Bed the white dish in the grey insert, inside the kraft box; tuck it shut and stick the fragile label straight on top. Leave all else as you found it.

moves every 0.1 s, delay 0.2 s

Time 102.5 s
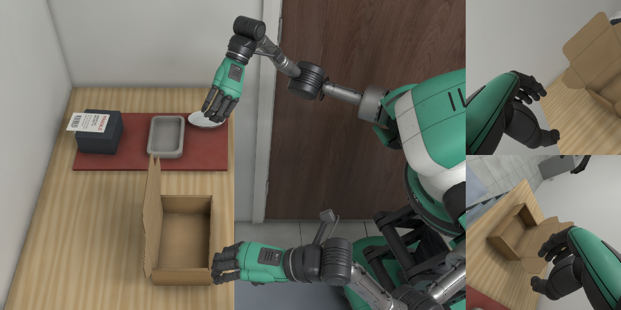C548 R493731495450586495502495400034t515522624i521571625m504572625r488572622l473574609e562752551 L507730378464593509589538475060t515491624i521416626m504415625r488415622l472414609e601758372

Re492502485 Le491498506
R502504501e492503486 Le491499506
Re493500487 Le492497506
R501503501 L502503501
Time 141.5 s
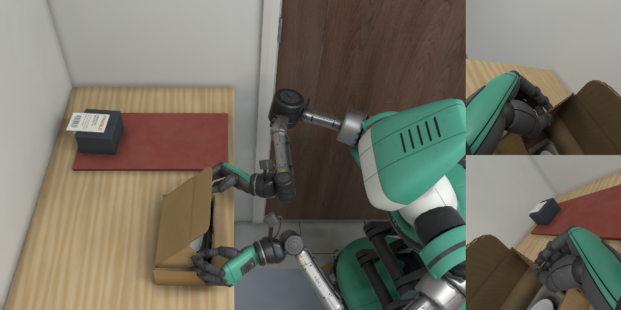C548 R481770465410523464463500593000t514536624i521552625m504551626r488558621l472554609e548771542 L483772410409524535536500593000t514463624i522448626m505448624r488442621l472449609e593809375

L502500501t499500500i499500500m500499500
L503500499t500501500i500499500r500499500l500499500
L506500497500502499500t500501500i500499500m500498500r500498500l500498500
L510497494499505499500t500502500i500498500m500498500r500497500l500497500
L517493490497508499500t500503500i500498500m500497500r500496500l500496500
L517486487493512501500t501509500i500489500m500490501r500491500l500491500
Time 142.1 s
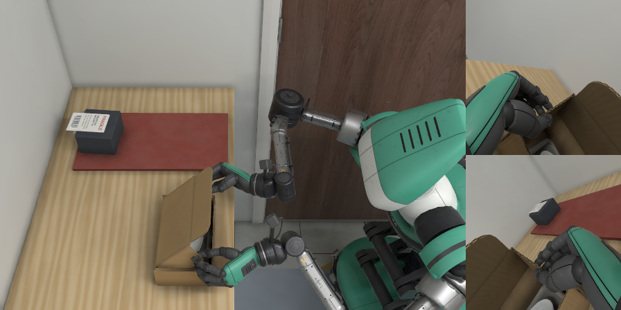C548 R481771465410523464463500593000t514536624i521552625m504551626r488558621l472554609e548771542 L484772409410524536537500593004t514465624i522446626m505447624r488441621l472448609e594810374

Ri499494497m501496498 L513480485487516505500t501514500i499489499m500488500r500490500l500481500
L507475485482519509500t501517500i499485499m500484500r500485500l499482501
L503472484478521511500t501511500i500486499m500486500
L499470487476520510500t501504500i500489500m499490501r500494500l500491500
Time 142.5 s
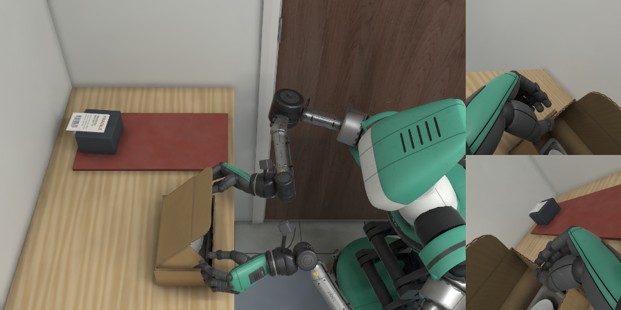C548 R481771465410523464463500593000t514536624i521552625m504551626r488558621l472554609e548771542 L489767405416527548551509585021t514474624i522438626m505438625r487432621l472437609e600808365

L497468491475517508500
L495466497473513503500
L492465502471509499500m500499500
L489464509470506494500
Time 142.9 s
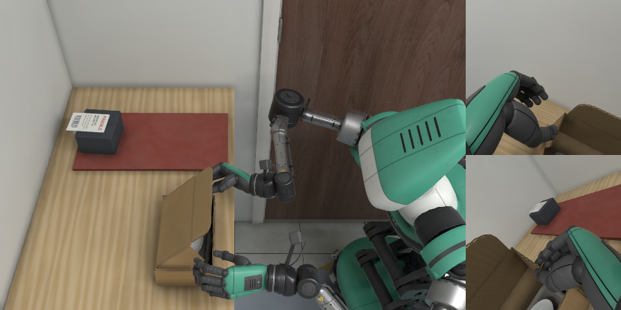C548 R481771465410523464463500593000t515536624i521552625m504551626r488558621l472554609e548771542 L489755401427534560569540560045t515484624i521423625m504424625r487422621l472422609e607798356

L487465516468503491500
L488467522468501489500
L488471527468500488500
L490479534471500488500
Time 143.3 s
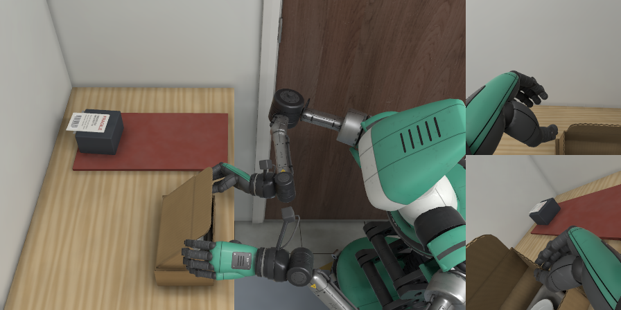C548 R481771465410523464463500593000t515536624i521552625m504551626r488558621l472554609e548771542 L485742402436560548577555533045t515483624i521423625m504423625r487422621l472421609e600778359

L492488544475500489500
L494500554479500489500
L496509562483500489500e480474565
L498515561487500490500
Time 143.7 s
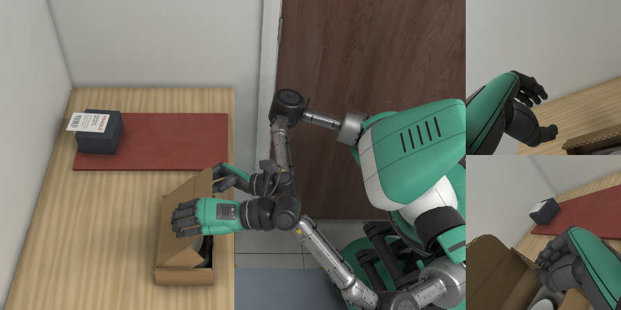C548 R481771465410523464463500593000t515536624i521552625m504551626r488558621l472554609e548771542 L481734411447582523585551512045t515483624i521423625m504423625r487422621l472421609e590758376

Rt502510497 L501516552490500493500
L504515537494501496500
L506514521
L505510509
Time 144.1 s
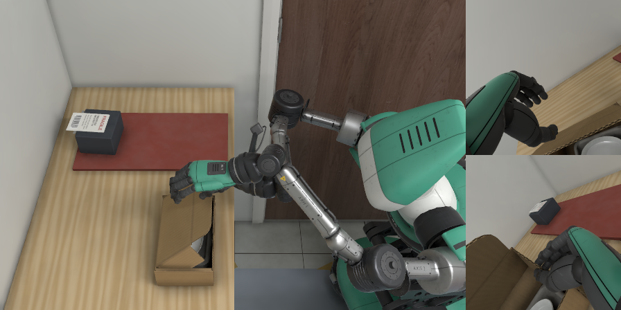C548 R482771465410524464463500593000t515536624i521552625m504551626r488558621l472554609e548771541 L479738436461592503592539500045t515483624i521423625m504423625r487422621l472421609e585749397

L504506503
hold
hold
hold
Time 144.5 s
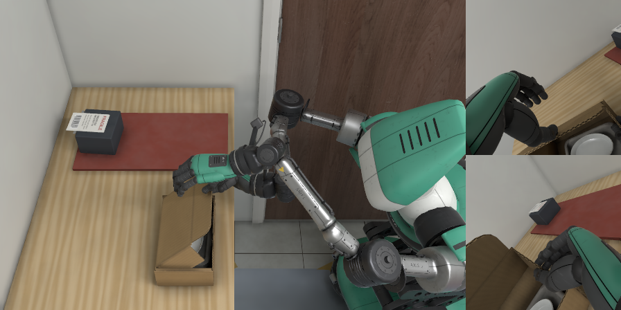C548 R482771465410524464463500593000t515536624i521552625m504551626r488558621l472554609e548771542 L480742441462593501593538499045t515483624i521423625m504423625r487422621l472421609e584750398

R502501501t501505498i500497499m500498499
Rt500499500i500499500m500499500
R502502502500498500500i500501500m500501500r500501500l500501500
R503504504501495500500t500499500i500502500m500502500r500502500l500502500e500511504
R503506506504490501500t500498500i500503500m500503500r500503500l500503500e502519513
R502507507506485501500t499498500i500503500m500503500r500504500l500504500e506523523
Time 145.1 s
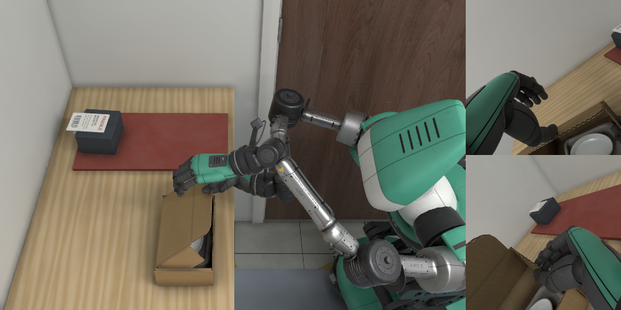C548 R482771465410524462461500592003t516534624i521553625m504552626r488558621l472554609e548771542 L480742441462593501593538499045t515483624i521423625m504423625r487422621l472421609e584751398

R499509507506481502500t499492500i500510500m500511499r500509500l498511500e510523528
R497509507506480504500t499485499i500515500m500516500r500510501l499513501
R496512506506479505500t499483499i500515500m500512499r500511501l499511501
R495513505506479505500t500492500m500510500l501509500 L504502501
